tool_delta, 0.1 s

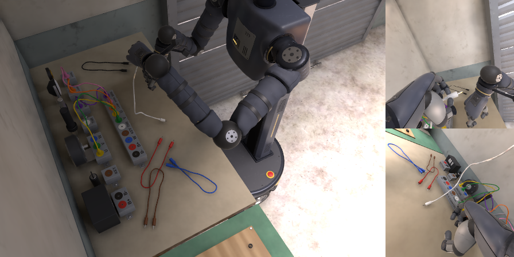R -153 1095 986, -4 100 2, -52 0 -85, 16, tips 17 25 106, 17 68 108, 6 44 75, -10 40 66, -22 39 60. L -170 866 911, 0 87 49, 70 35 -62, 1, tips 18 -35 106, 18 -56 108, 6 -46 62, -10 -43 56, -22 -42 51. Base. Camera 1214, 0 82 57, 100 0 0

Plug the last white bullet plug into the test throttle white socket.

R525517500498491475499t500500500i500500500m500500499r500500500l500500500 L500500500500500500499t501493497i501507496m500500500r500500500l500500500
